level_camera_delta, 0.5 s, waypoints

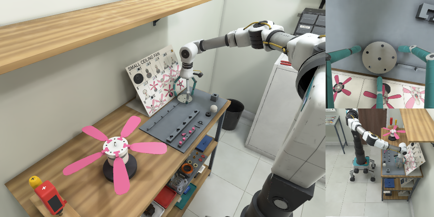R 136 714 1034, 0 100 0, -82 0 -58, 103, tips 0 -59 200, 50 29 200, -50 29 200. Base. Camera 1544, 0 61 79, 100 0 0

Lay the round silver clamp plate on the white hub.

R500505500500500500495t500503500i497499500m503498500
